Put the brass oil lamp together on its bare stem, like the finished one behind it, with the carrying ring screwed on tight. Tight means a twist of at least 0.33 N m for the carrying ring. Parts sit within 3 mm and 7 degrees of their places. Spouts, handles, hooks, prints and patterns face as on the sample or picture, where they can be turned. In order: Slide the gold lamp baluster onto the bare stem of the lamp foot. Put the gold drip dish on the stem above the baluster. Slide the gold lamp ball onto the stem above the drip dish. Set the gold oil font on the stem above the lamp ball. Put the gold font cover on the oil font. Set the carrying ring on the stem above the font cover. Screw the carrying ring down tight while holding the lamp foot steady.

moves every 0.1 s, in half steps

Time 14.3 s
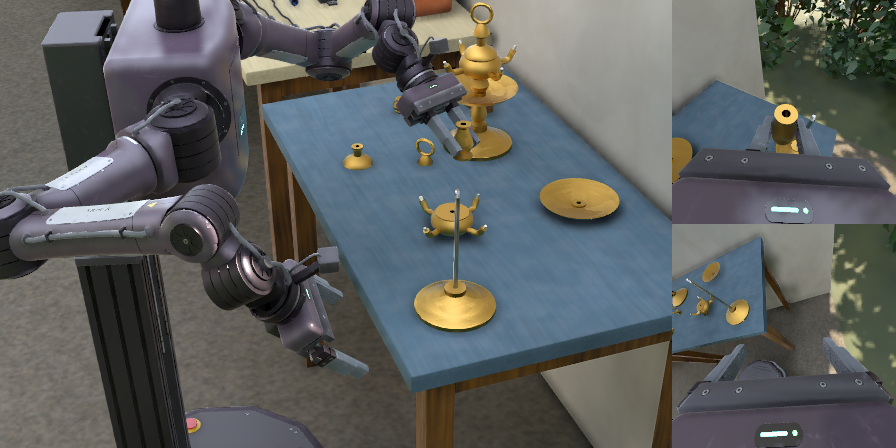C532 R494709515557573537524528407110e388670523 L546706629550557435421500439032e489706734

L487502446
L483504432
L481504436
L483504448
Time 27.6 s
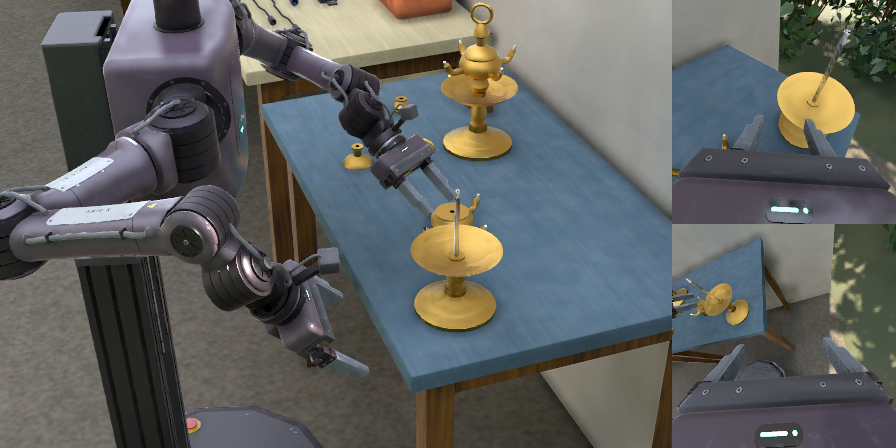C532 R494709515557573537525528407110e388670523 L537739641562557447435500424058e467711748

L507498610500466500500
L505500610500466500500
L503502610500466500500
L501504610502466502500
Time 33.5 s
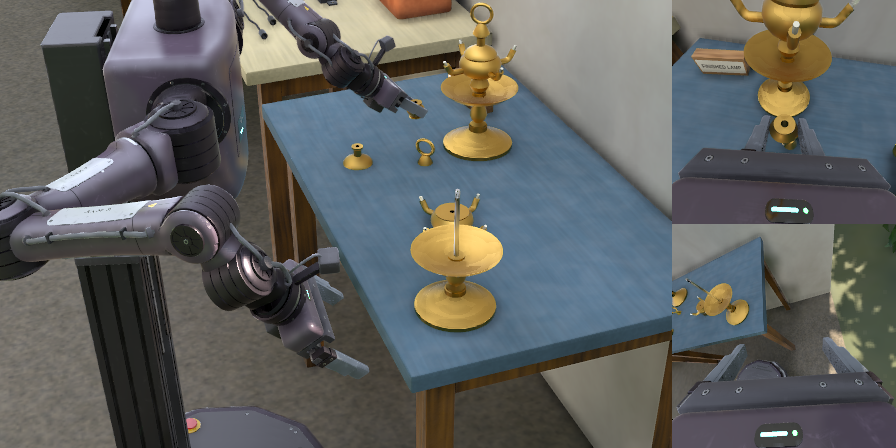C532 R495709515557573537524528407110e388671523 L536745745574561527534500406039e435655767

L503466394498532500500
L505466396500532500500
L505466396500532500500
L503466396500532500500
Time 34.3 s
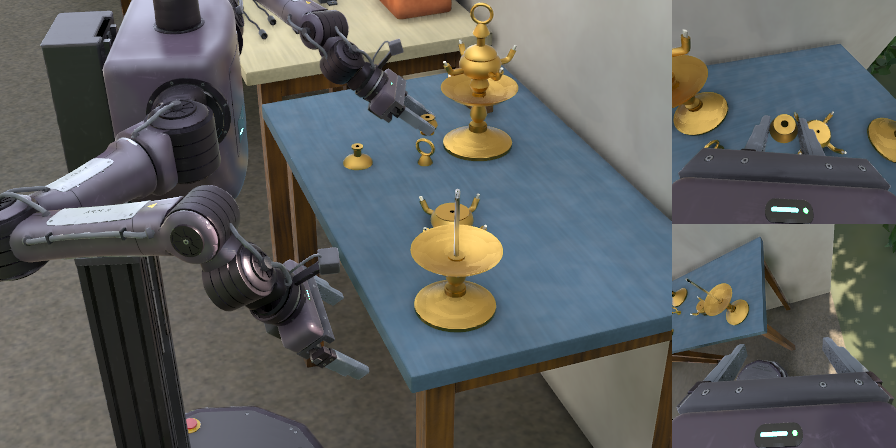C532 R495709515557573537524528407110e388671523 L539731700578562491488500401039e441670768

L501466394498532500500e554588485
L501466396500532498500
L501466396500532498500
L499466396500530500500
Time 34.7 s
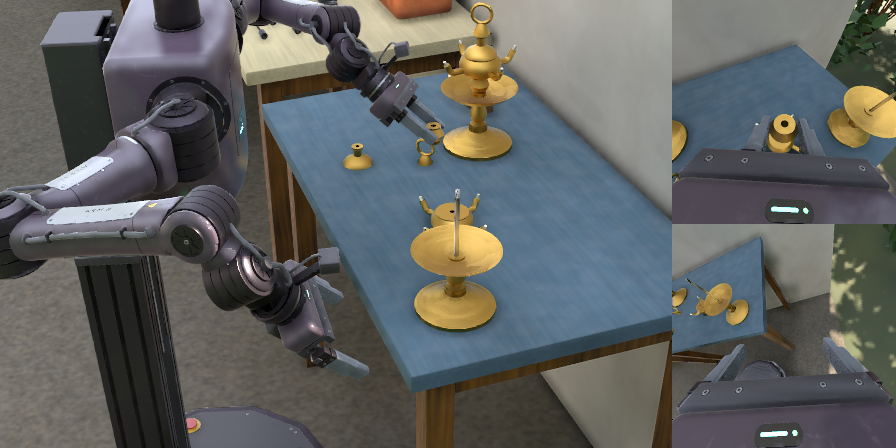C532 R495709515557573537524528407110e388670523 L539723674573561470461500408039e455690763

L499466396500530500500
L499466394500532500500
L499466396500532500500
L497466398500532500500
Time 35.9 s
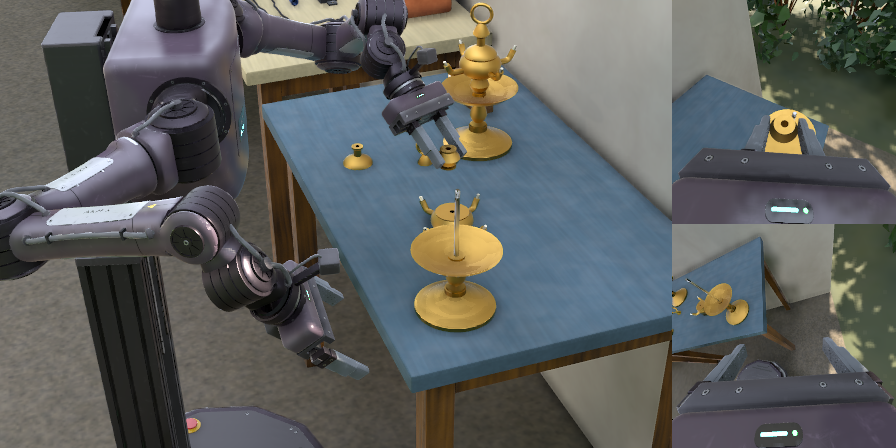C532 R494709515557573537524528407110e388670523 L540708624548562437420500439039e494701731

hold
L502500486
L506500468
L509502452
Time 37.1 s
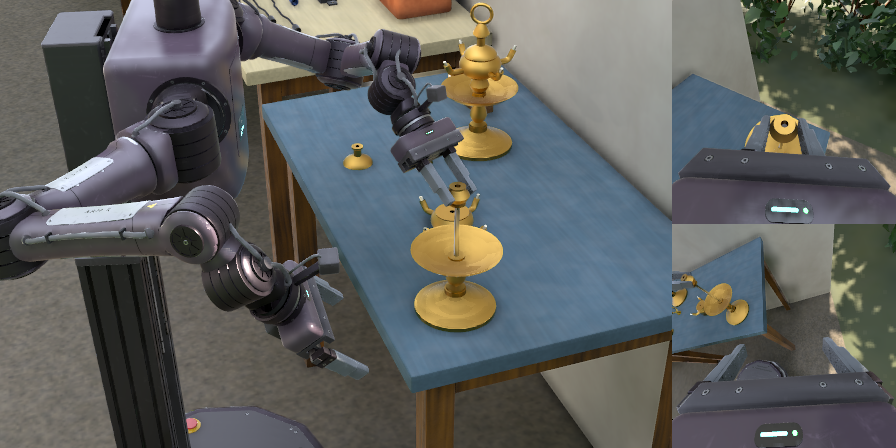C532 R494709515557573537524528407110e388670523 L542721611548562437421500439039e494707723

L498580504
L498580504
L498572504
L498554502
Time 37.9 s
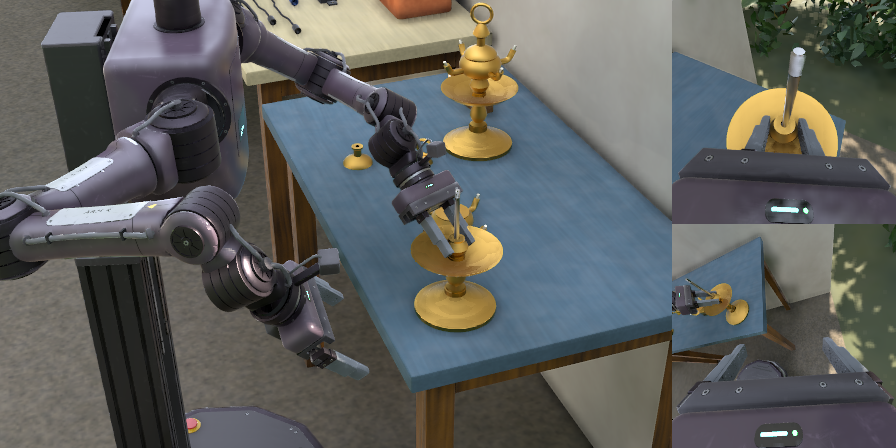C532 R495710515557573537524528407110e388670523 L543745612548561437421500439039e485715728

L498502502
hold
hold
hold
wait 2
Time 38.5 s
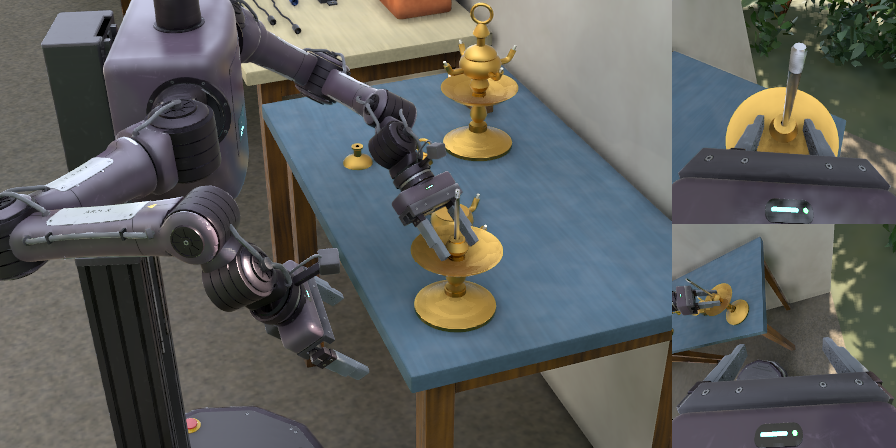C532 R495709515557573537524528407110e388670523 L542745612548562437421500439056e485715728

L490488512
L482478524
L476468538500498500500
L473466548500496500540
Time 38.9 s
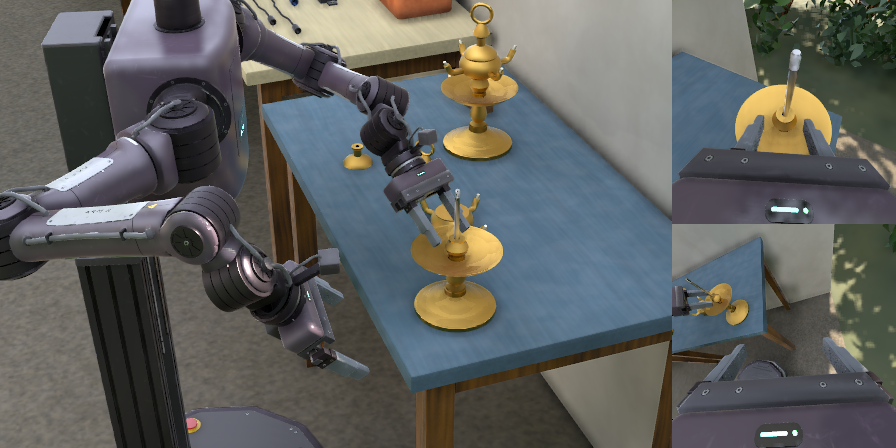C532 R495709515557573537525528407110e388670523 L539740618548562438421500438056e483714732

L483478550502492500540
L495492554502486502540
L497500568502478504540
L495506584504472502529
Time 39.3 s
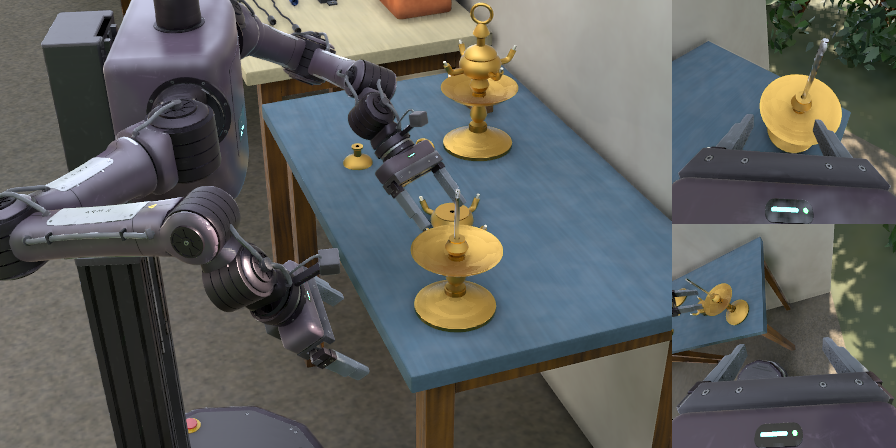C532 R495710515557573537524528407110e388670523 L537739631555563446430500428093e478710740

L493512596504468502500
L495518600502466502500
L501530596502466502500
L505542592502466504500
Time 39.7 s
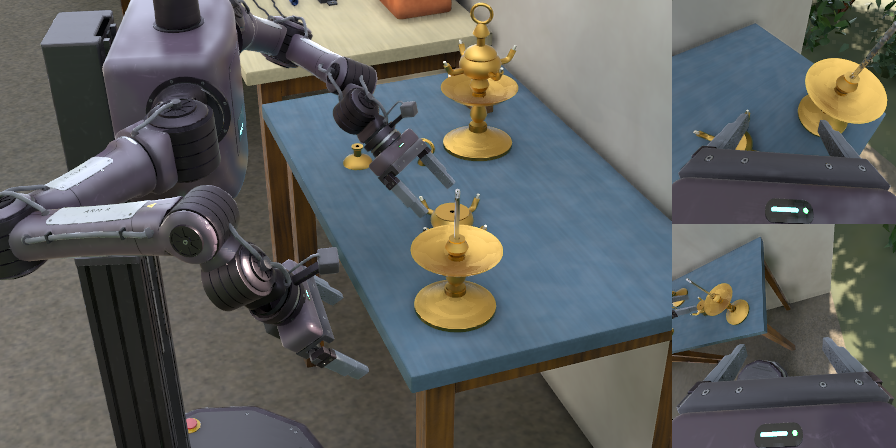C532 R494709515557573537525528407110e388670523 L537744652566566463451500413101e467705752

L509550588502466504500
L511552584502466502500
L511550576502470502500
L511546566500474502500
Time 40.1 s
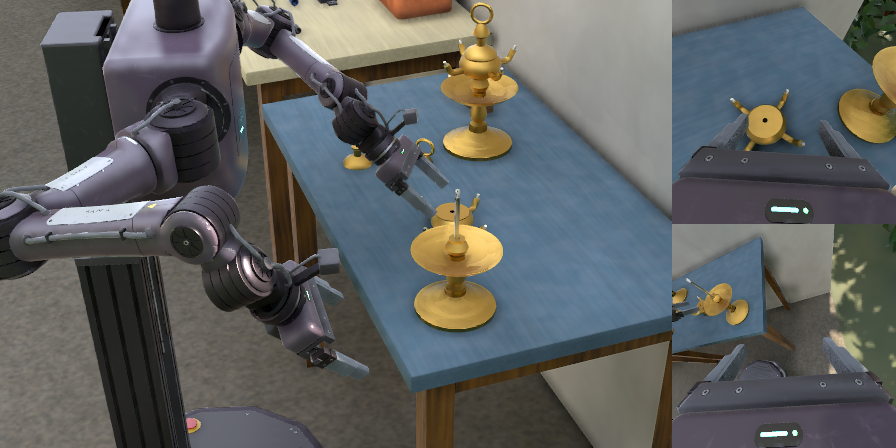C532 R494709515557573537524528407110e388670523 L540755670571568480473500404101e458702757

L509534550500480502500
L506524534500486502500
L502512518500492500500
hold
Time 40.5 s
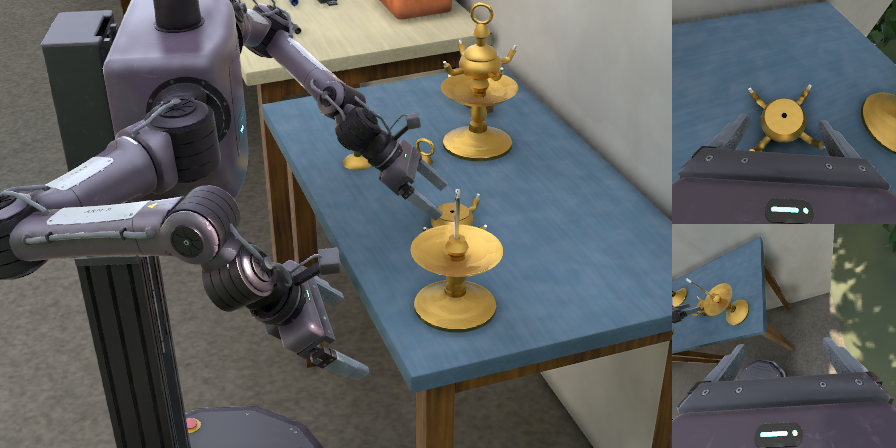C532 R495709515557573537524528407110e388670523 L541760676572568487482500402101e456701758

hold
hold
hold
L508512498
L516528496
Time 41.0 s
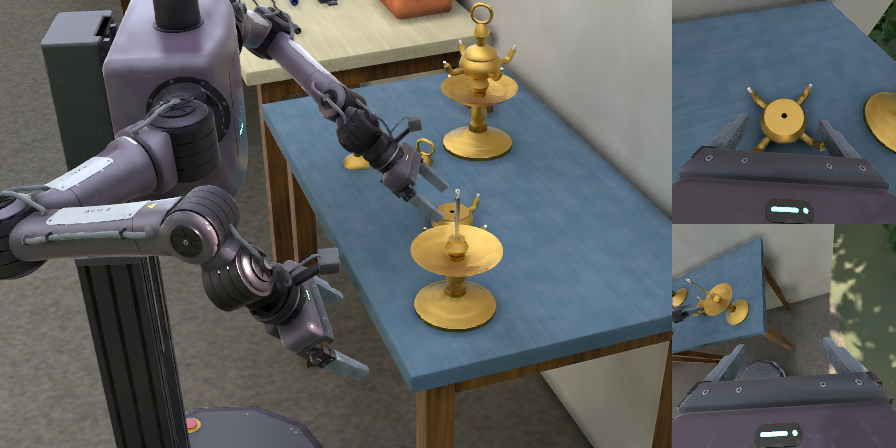C532 R494709515557573537524528407110e388670523 L542762675572568486482500402101e457702758

L524540494
L526546494500502500500
L520536496
L512520500500500500469
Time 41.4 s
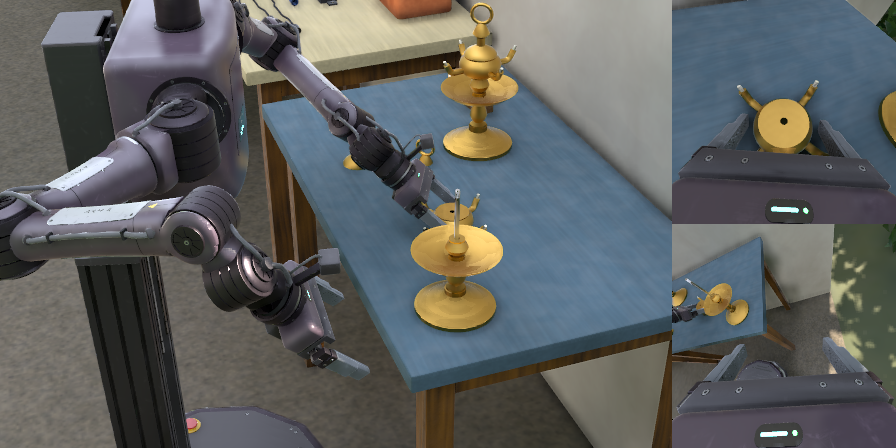C532 R495710515557573537524528407110e388670523 L547771674572568486481500402101e459707754

L504510500
L502504502
hold
hold
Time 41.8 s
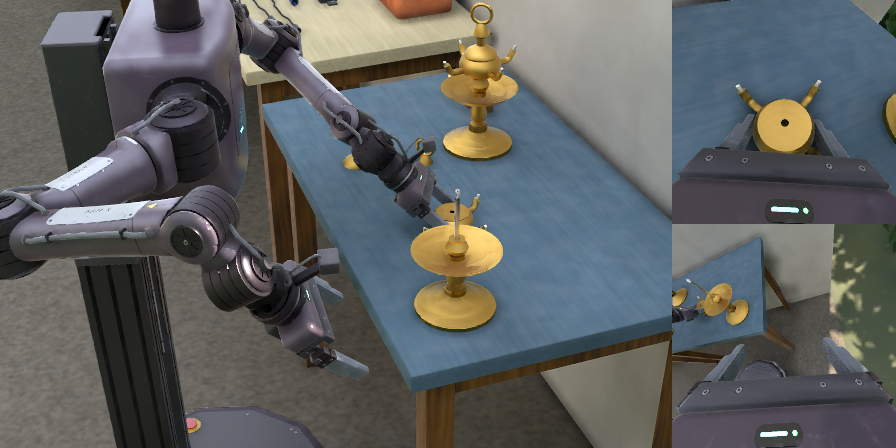C532 R494709515557573537524528407110e388670523 L548772674572568486481500402081e460708753

L498500500
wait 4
L498484500
L496466498500502500500
L496442490500508498500
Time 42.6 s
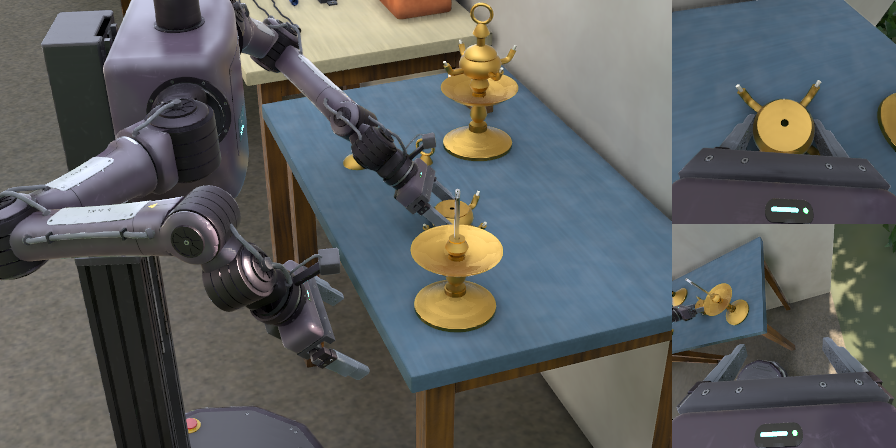C532 R495710515557573537524528407110e388670523 L548768674571569486481500402080e460707754

L490424478498514498500
L484414464498520500500
L481412454500524500500
L479410450500524500500
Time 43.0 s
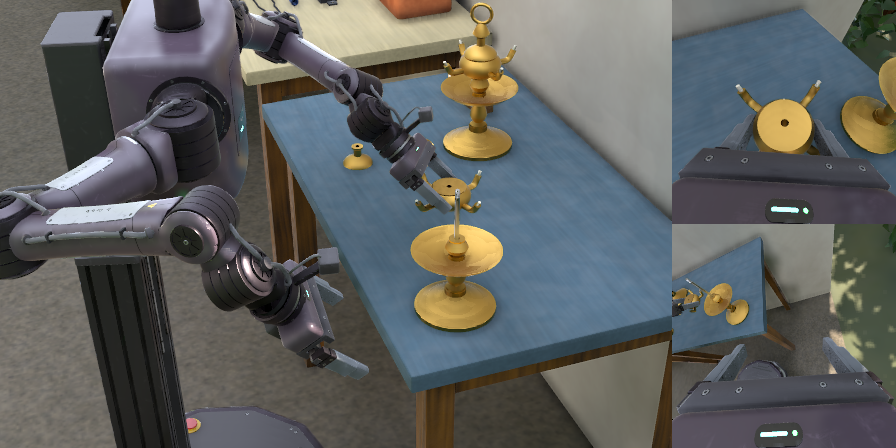C532 R494709515557573537524528407110e388670523 L545751666569568475467500406080e462704755

L481410450500522500500
L483410450500518500500
L485410452500512500500
L487408452e593482447
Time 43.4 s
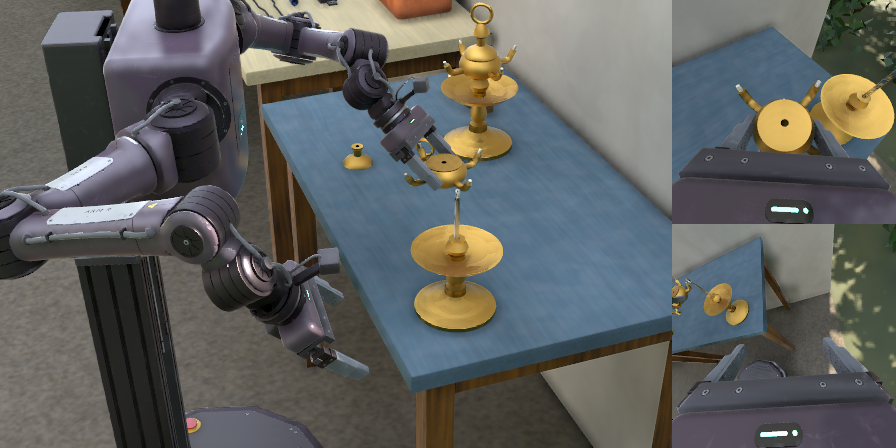C532 R495709515557573537524528407110e388670523 L541732655565568466454500411080e474704748

L491408454e605444445
L493418454e597420449
L495430454500498500500e581400457
L493440452e564388459
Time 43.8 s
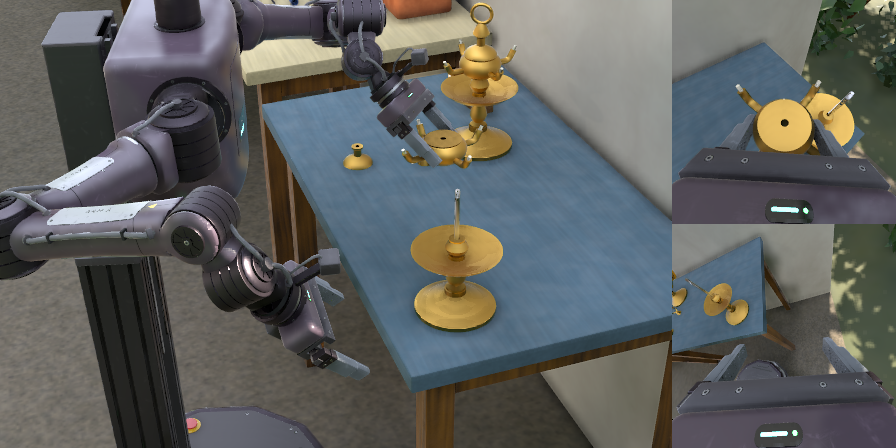C532 R495710515557573537524528407110e388670523 L540715645565568467455500411080e494688738

L493452444500506500500e548404463
L493468440500512500500e532428464
L495484452500512500500e520454476
L494494470498510500500e506478490
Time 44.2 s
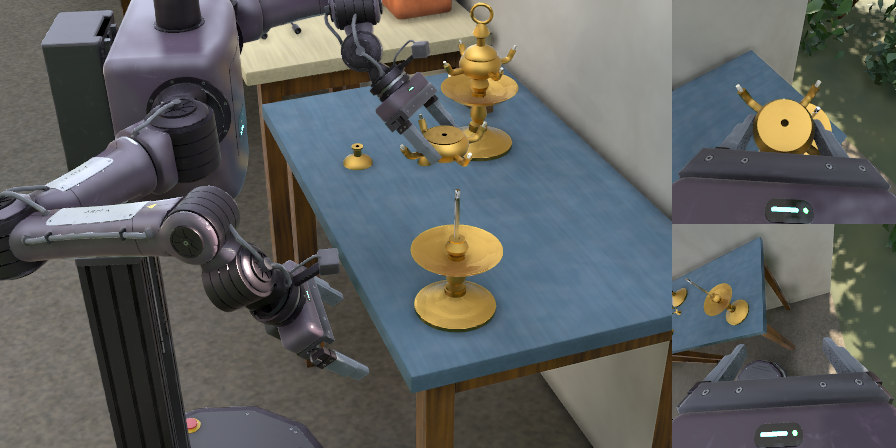C532 R495709515557573537524528407110e388670523 L539708632563569463449500414080e502671730

L496498488498506500500e500492498
hold
hold
L498498502500500498500
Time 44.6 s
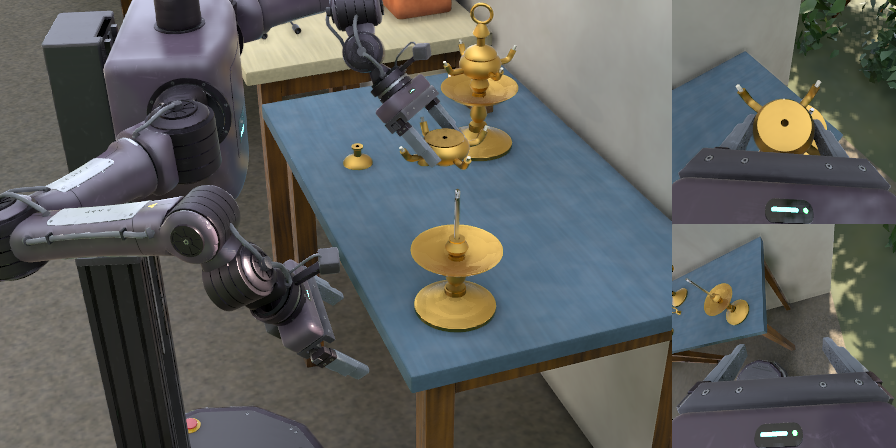C532 R495709515557573537525528407110e388670523 L539708631562569461447500415080e502669730

hold
L496498502
L498498496
L500498482e512480480
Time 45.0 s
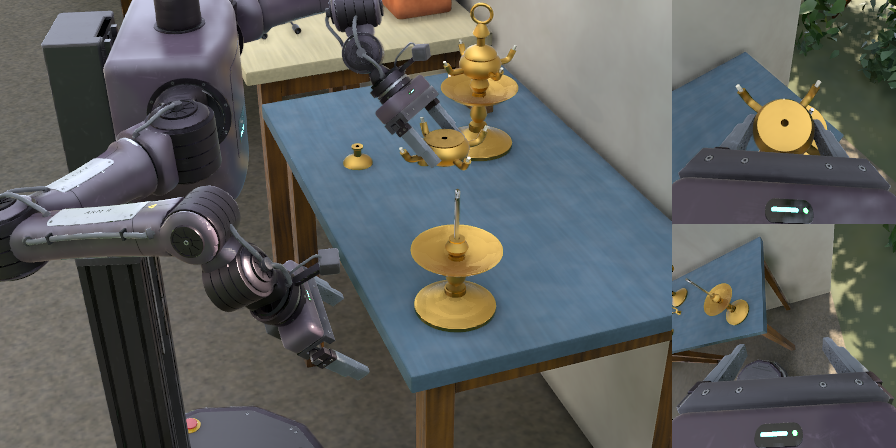C532 R495709515557573537524528407110e388670523 L539708630562568461447500415080e502670729

L504498462e516460464
L509498442e523452444
L511500434e523468438
L509502442e519488444
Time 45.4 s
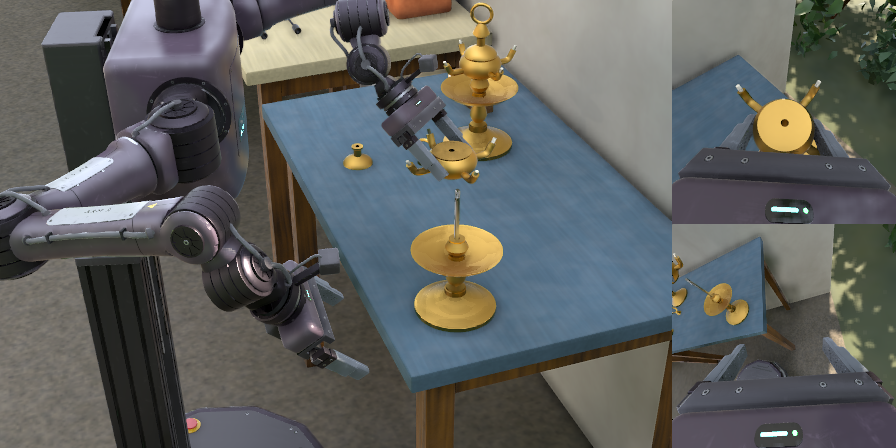C532 R495709515557573537524528407110e388670523 L541708620562568461447500415080e507661718

L504508462
L500514482
L498520496
L498526502
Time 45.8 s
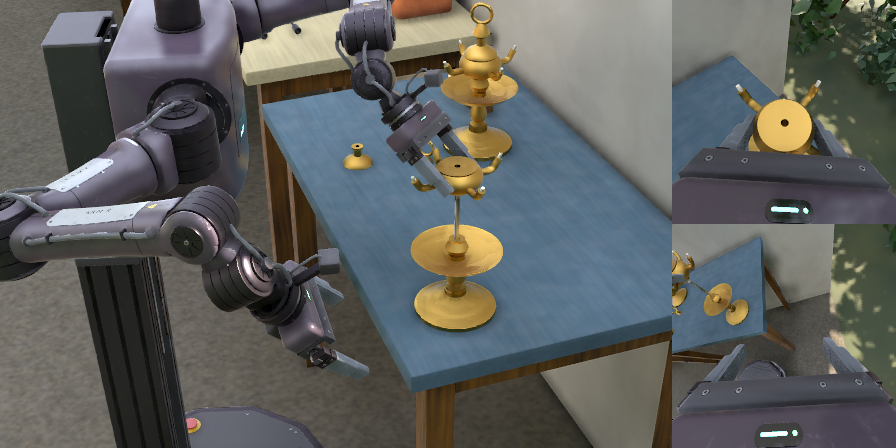C532 R495709515557573537524528407110e388670523 L543712612562568461447500415080e509662713

L498534504
L498550502
L498566502e500552506
L498570502
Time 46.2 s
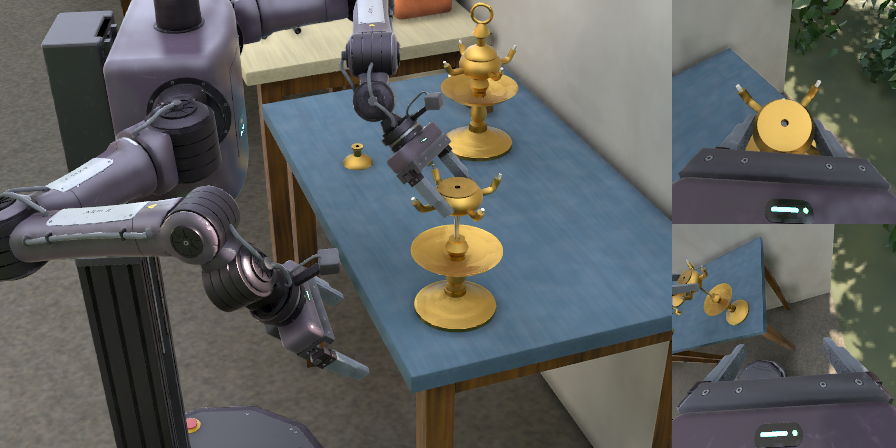C532 R495710515557573537524528407110e388670523 L543721612562568461447500415080e509670714

L496562502
L496542502
L496528502498500500517
L496520502
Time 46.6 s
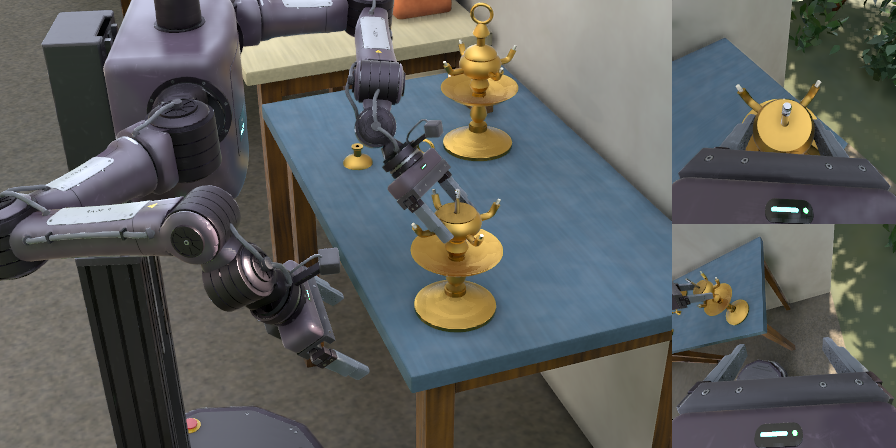C532 R495709515557573537524528407110e388670523 L543734613562568461447500415080e508676715

L498512502
L498504502
hold
hold
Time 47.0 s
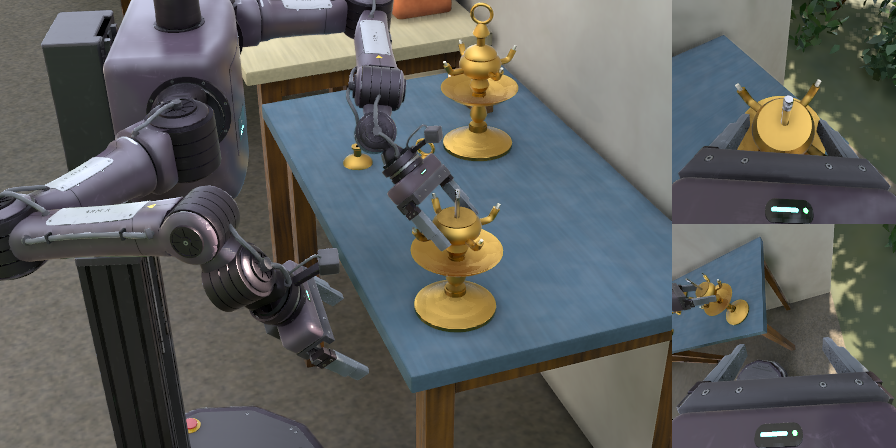C532 R494709515557573537524528407110e388670523 L543736612562568461447499415097e508677716

L488486510
L476472518
L462458528
L454450537500500500460
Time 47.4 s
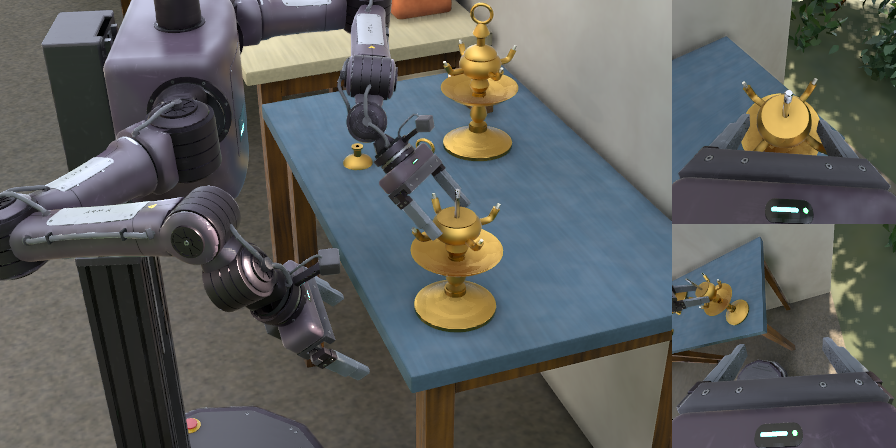C532 R495710515557573537524528407110e388670523 L538731616562568461447499415097e507675718

L463460552502498500460
L477476568502496500460
L493492586500494500500
L503504602498494500460
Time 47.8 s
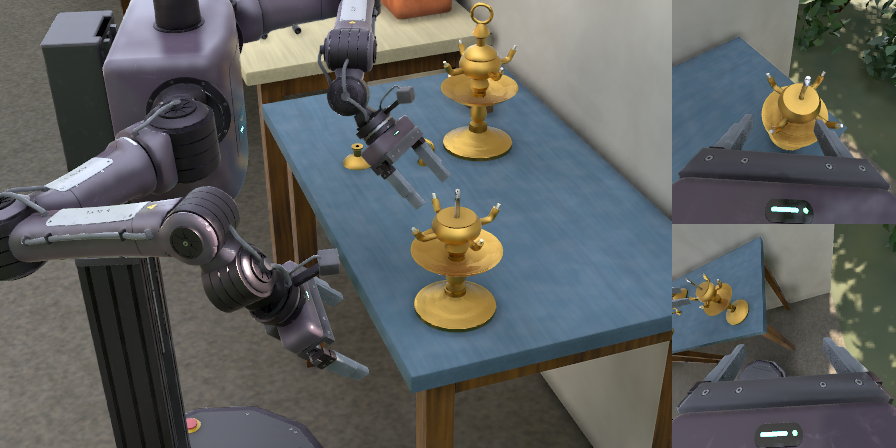C532 R494710515557573537525528407110e388670523 L533725627563568462449500414089e502672730

L505512608498492500462e423506607
L503514610500492498500e409502601
L503514608500492498500
L501516608500490498500
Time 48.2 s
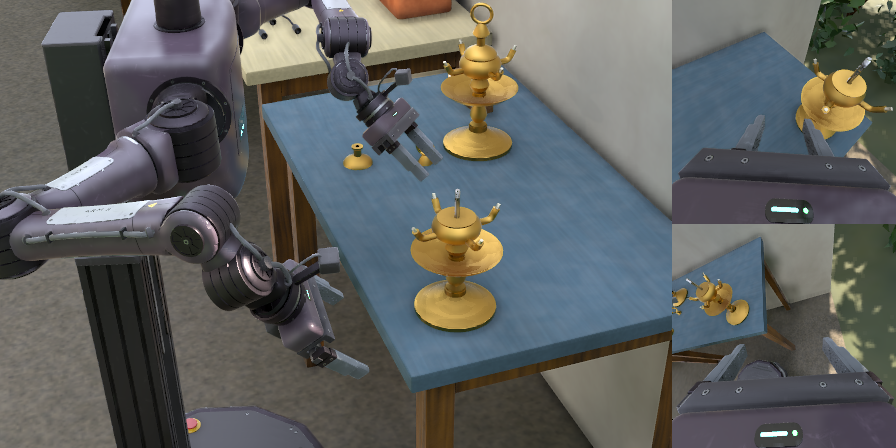C532 R495709515557573537525528407110e388670523 L534727651565567465454500411055e482674753

L497520610500490498500
L493522610500490498500
L489526610500488498500
L485530606500488498500
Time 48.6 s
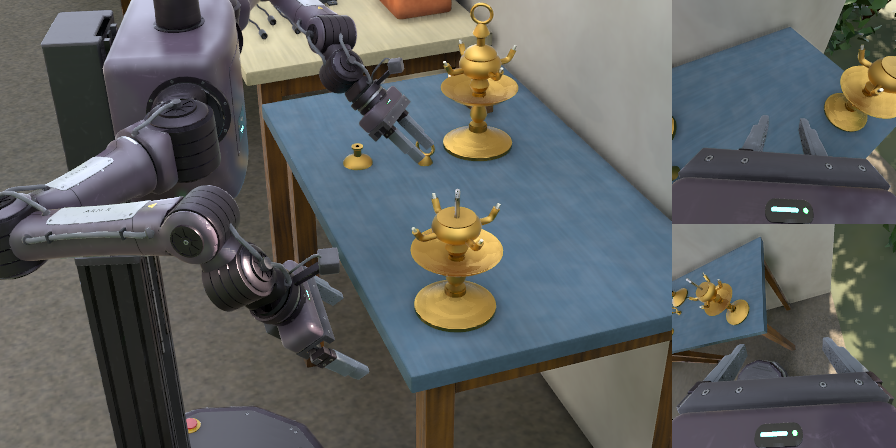C532 R494709515557573537525528407110e388670523 L533733677569566471462500407044e453673766

L479534604498488498500
L471538600498486498500
L463540596500486498500
L457542591500486498500e414474489
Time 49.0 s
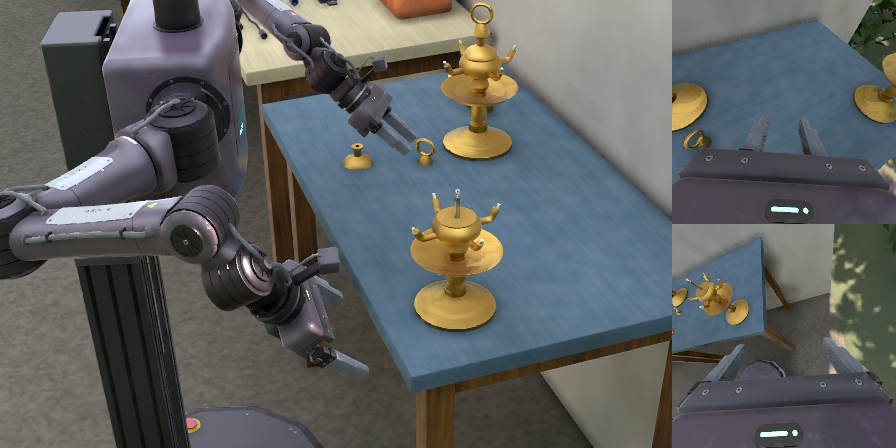C532 R494709515557573537525528407110e388670523 L527741699573565478471500404044e428667768

L453542591500486496500
L451538591500486496500
L445534591500486498500
L443532587498486498500
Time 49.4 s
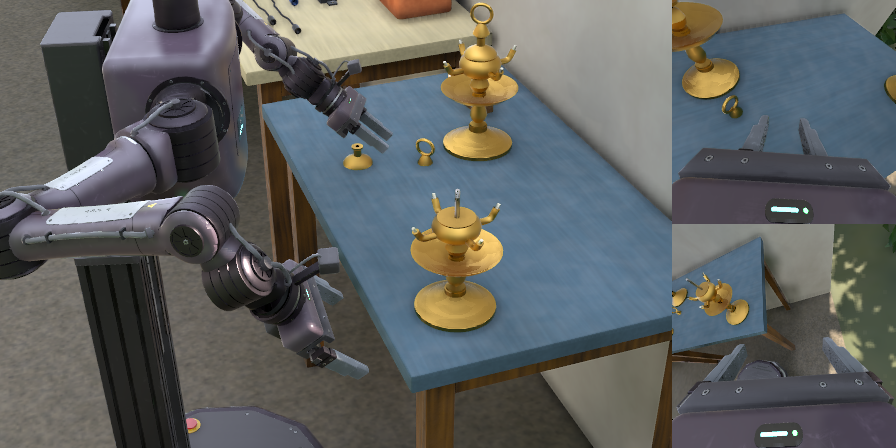C532 R494709515557573537524528407110e388670523 L516750719576564486482500402044e413660764

L441530587498486498500e454472477
L441526585500488498500e458476477
L445522577500490498500e470478482
L451520567500490498500e478484486
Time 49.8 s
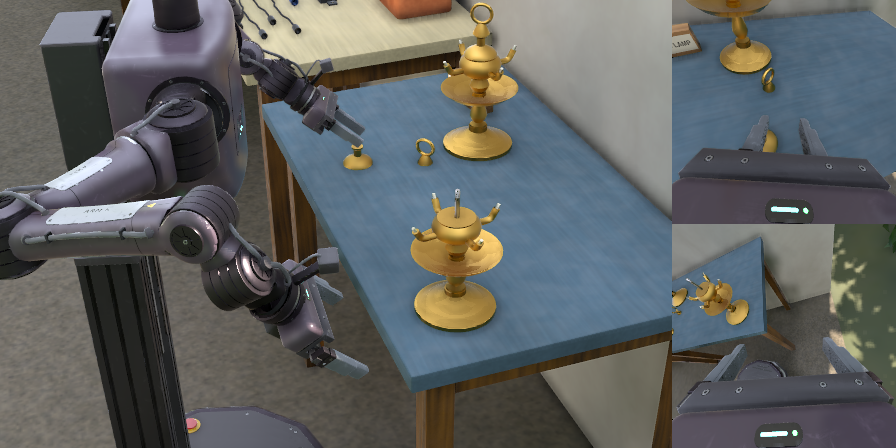C532 R494709515557573537525528407110e388670523 L503756738578562493491500400044e404654759

L461516554500492498500e484490490
L472510536500494500500e488494492
L486506520
L496502506
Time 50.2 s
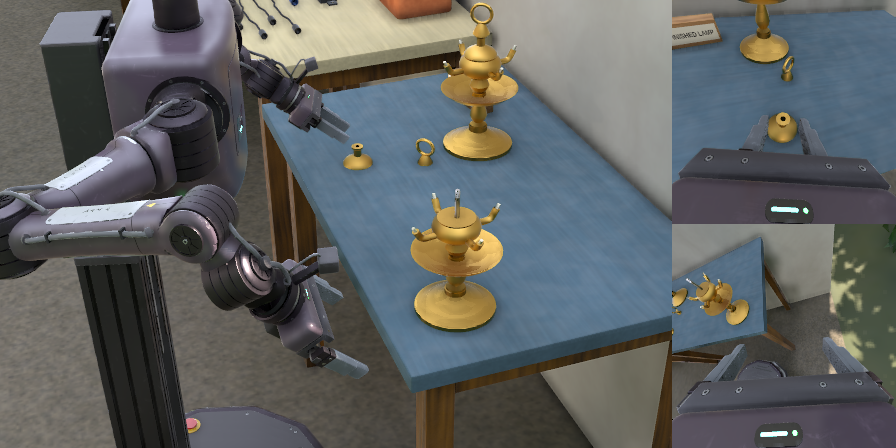C532 R494709515557573537525528407110e388670523 L497758746578562496495500400044e402652757

hold
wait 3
L500500500
L502500500
hold
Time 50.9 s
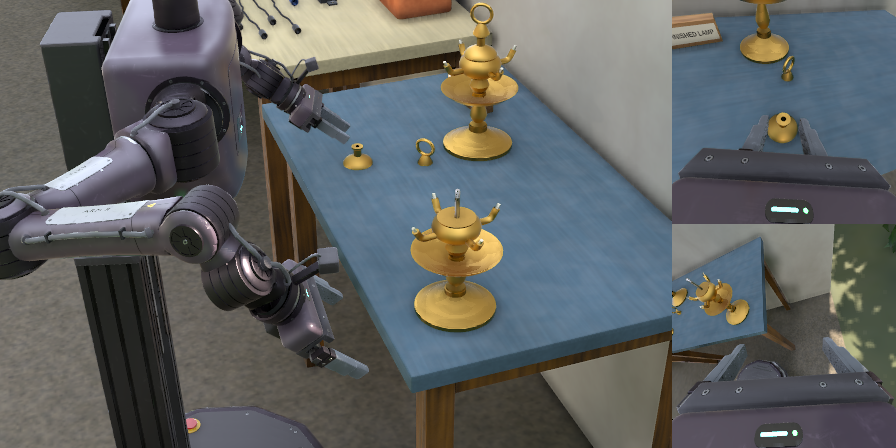C532 R494709515557573537524528407110e388670523 L497758746578562496496500400044e402652757

L500500500
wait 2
L508512500
L518526498
L528534498
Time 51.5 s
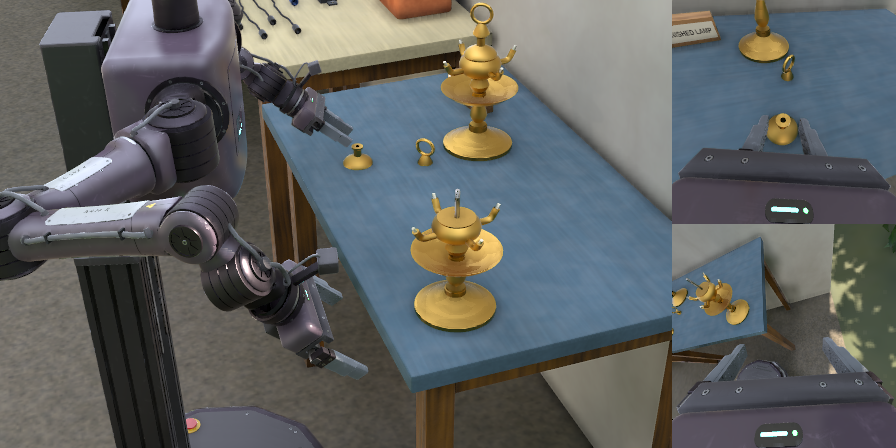C532 R494709515557573537525528407110e388670523 L499761746578562496495500400044e405655760

L530538500500500498469
L524532500e548526523
L514520500e542510517
L506510500e524504508
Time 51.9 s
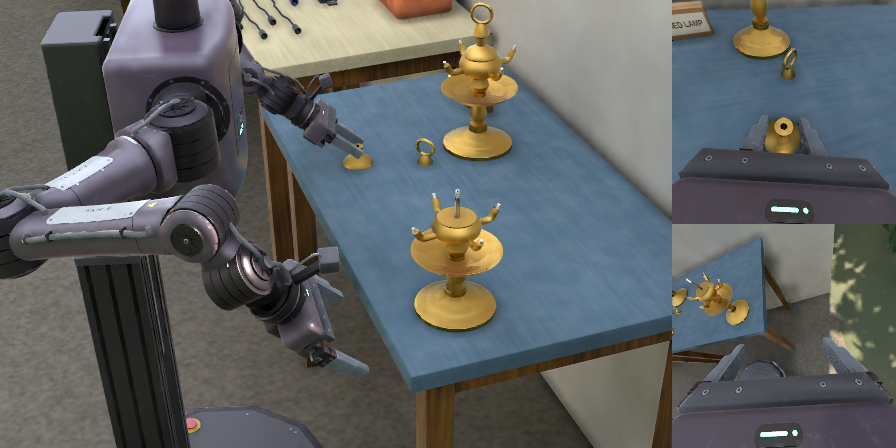C532 R494709515557573537524528407110e388670523 L504767746579561496495500400044e415661764

Le514498504
L498500500
hold
hold
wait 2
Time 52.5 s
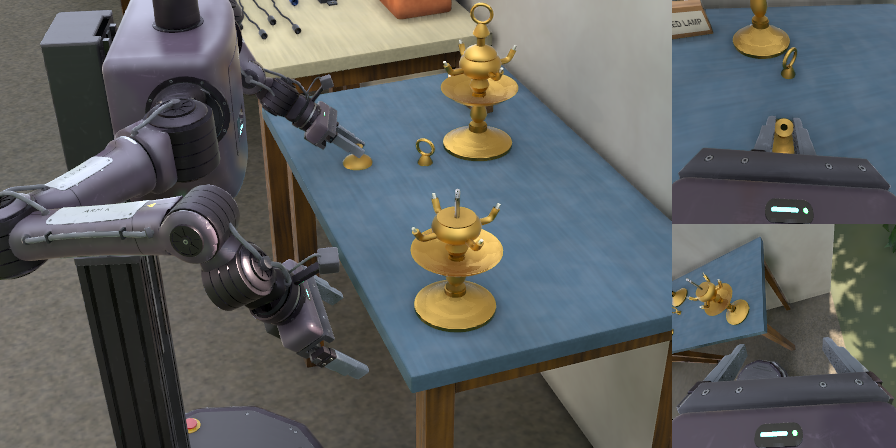C532 R494709515557573537524528407110e388670523 L505768746579561496495500400024e417660765

L500482498
L502466492500504500500
L506452474500512500500
L513446454500522500500
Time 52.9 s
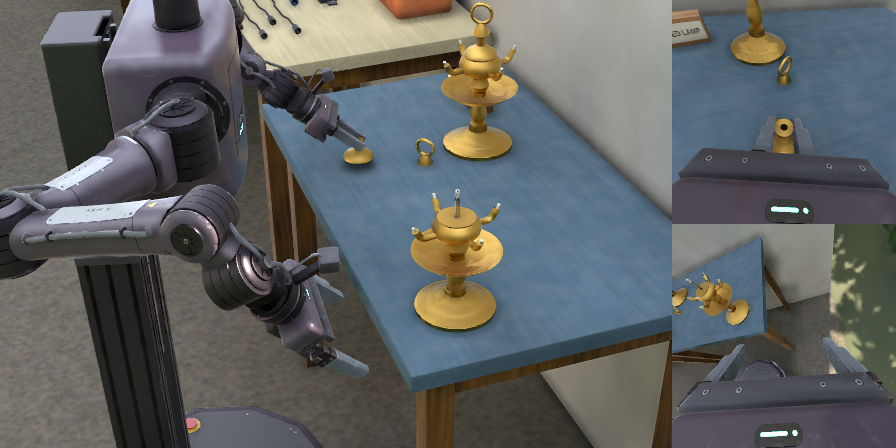C532 R494709515557573537524528407110e388670523 L505764744579561494493500400024e412656763

L517452436500530500500
L521462426500534500500
L523466424500536500500e500500500
L521466426500536500500
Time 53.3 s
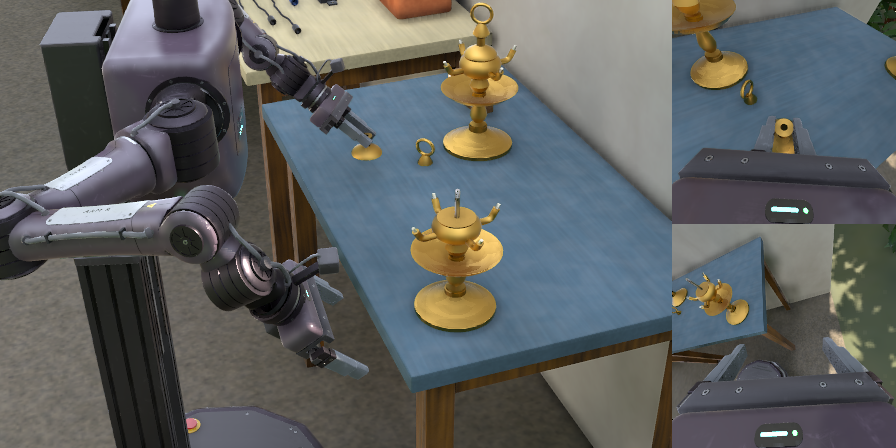C532 R494709515557573537524528407110e388670523 L510753728574562474467500406024e411654762

L521464424500536500500
L519464424498536500500
L519464426498536500500
L519464426500536500500
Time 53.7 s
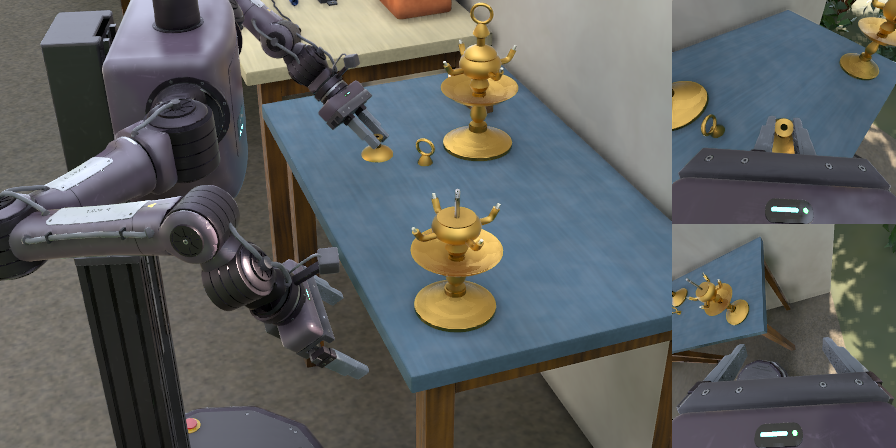C532 R494709515557573537524528407110e388670523 L515745711564562455443500418024e414655763

L519464426500536498500
L519466426500536498500
L517466426500536500500
L517464428500536500500
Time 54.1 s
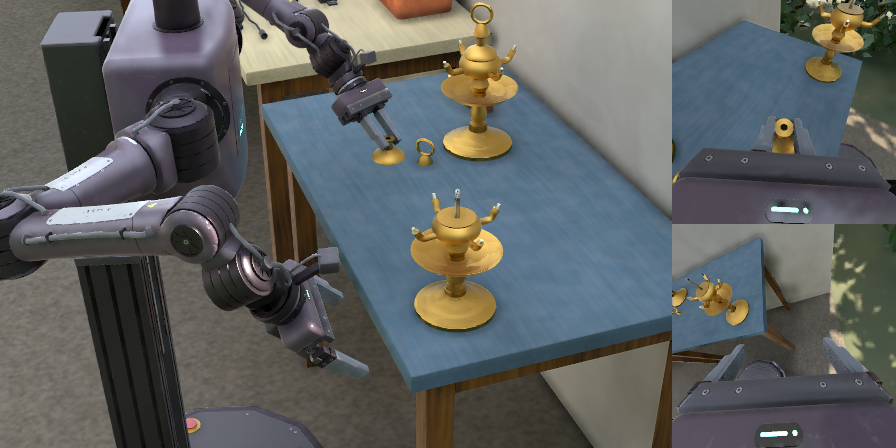C532 R494709515557573537524528407110e388670523 L519738694550562439422500437024e424661767

L519464428500536500500
L517464428498536500500
L517464428498534500500
L515464430500534500500
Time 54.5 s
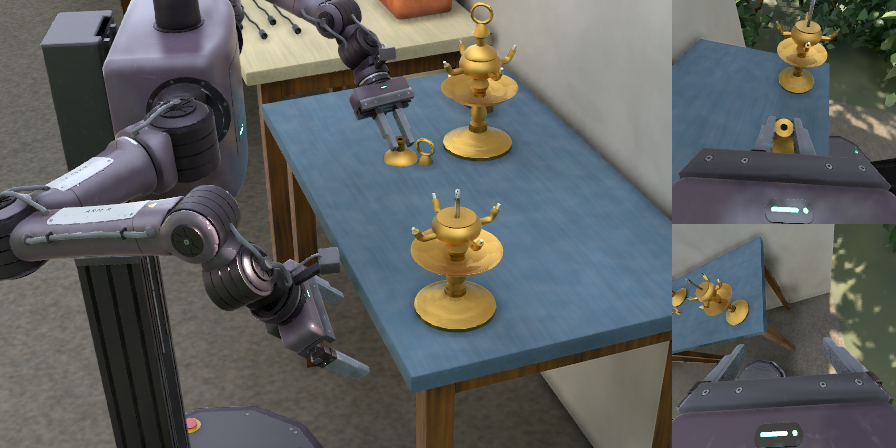C532 R495709515557573537524528407110e388670523 L523730678531561427408499461024e439669768

L515464430500536498500
L515466430500536498500e598528481
L515464428500536500500
L515464430500536500500
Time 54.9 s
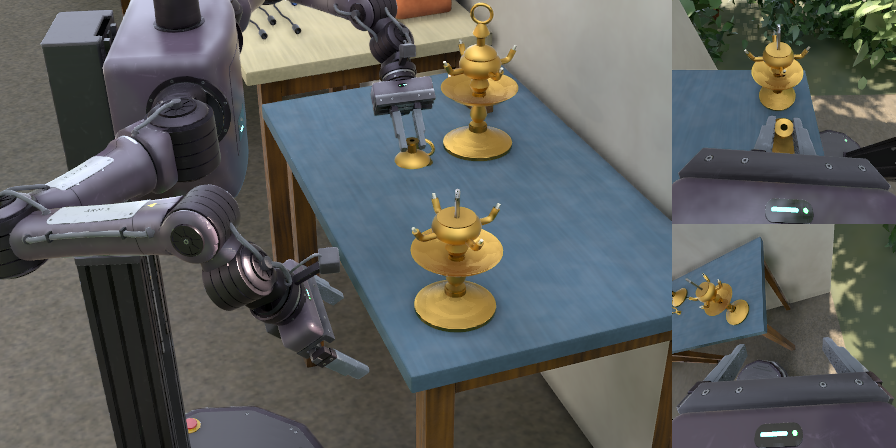C532 R495709515557573537524528407110e388670523 L527723663510561422401500487024e461676764

L515466432500536500500
L515464432500534498500
L515464432500534498500
L515464434500536500500
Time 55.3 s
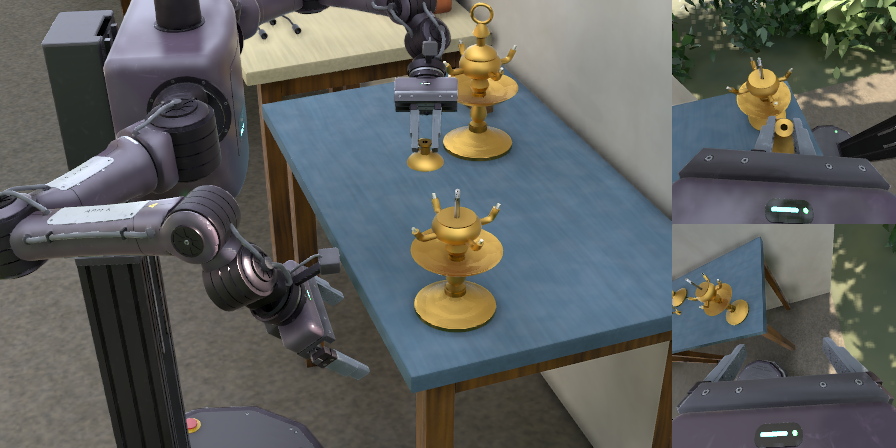C532 R495709515557573537524528407110e388670523 L531715647489562422401500515024e482677752

L515464434500536500500
L515466434500534500500
L513466436500534500500
L513468440500532498500e557438407
